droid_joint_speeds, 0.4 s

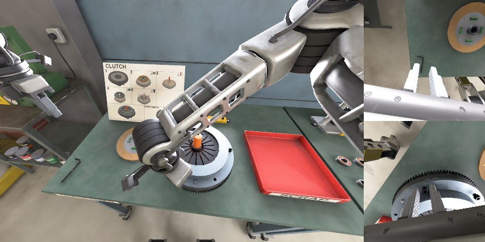R joints 108 -2 -112 119 -87 72 -21, 269 21 117, 13 -12 -98, 67 74 0, 22. L joints 76 72 -59 95 -93 108 1, 419 419 232, 0 0 -100, -34 -94 1, 22. Torso joints 465. Base. Head 0 45. Camera 122 0 490, 71 0 -71, 0 -100 0

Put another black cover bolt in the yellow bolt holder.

[-0.01, 0.01, -0.02, 0.00, -0.02, -0.01, 0.00, 0.80, 0.00, 0.00, 0.00, 0.00, 0.00, 0.00, 0.00, 0.80, 0.000, 0.000, 0.000, 0.000, 0.00, 0.00]
